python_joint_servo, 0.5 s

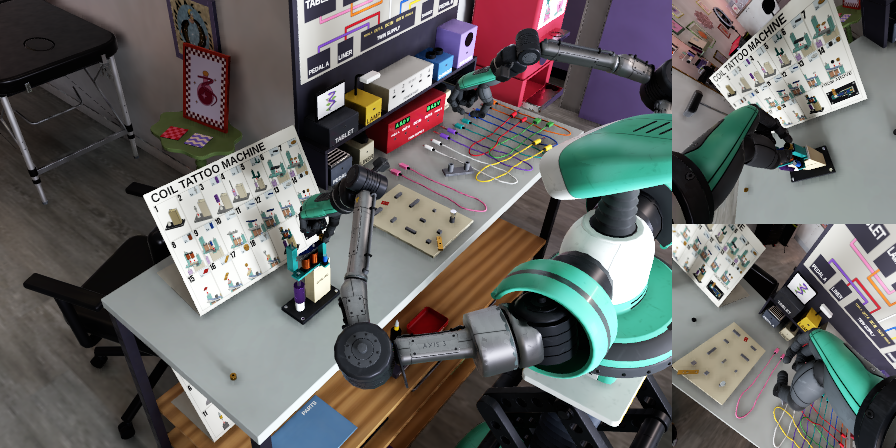R joints -16 115 46 111 103 -68 30, 476 -263 1199, 0 1 -100, 98 18 0, 5, tips 18 33 106, 18 62 108, 7 43 74, -10 40 66, -21 39 60. L joints 77 49 -54 110 50 -95 57, 545 194 1084, 4 1 -100, -99 -17 -4, 1, tips 10 -35 125, 21 -57 126, 7 -44 75, -10 -41 67, -21 -40 60. Torso joints 274. Base. Camera -125 922 1950, 50 -58 -65, -76 -65 0
right.servo_j([-0.285, 2.012, 0.800, 1.935, 1.793, -1.179, 0.520])
right.gripper.move(0.005)
right.move_thumb(0.018, 0.033, 0.106)
right.move_index(0.018, 0.062, 0.108)
right.move_middle(0.007, 0.043, 0.074)
right.move_ring(-0.010, 0.040, 0.066)
right.move_little(-0.021, 0.039, 0.060)
left.servo_j([1.339, 0.847, -0.946, 1.921, 0.868, -1.659, 0.991])
left.gripper.move(0.001)
left.move_thumb(0.010, -0.035, 0.125)
left.move_index(0.021, -0.057, 0.126)
left.move_middle(0.007, -0.044, 0.075)
left.move_ring(-0.010, -0.041, 0.067)
left.move_little(-0.021, -0.040, 0.060)
torso.move(0.274)
base.move(0.000, 0.000, 0.000)

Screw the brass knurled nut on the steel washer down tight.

right.servo_j([-0.286, 2.013, 0.800, 1.934, 1.794, -1.178, 0.520])
right.move_thumb(0.018, 0.032, 0.106)
right.move_index(0.018, 0.061, 0.108)
right.move_middle(0.007, 0.044, 0.074)
right.move_ring(-0.010, 0.041, 0.065)
right.move_little(-0.021, 0.039, 0.059)
left.servo_j([1.338, 0.847, -0.947, 1.920, 0.868, -1.657, 0.989])
left.gripper.move(0.000)
left.move_thumb(0.002, -0.038, 0.125)
left.move_index(0.028, -0.057, 0.126)
left.move_little(-0.021, -0.040, 0.059)
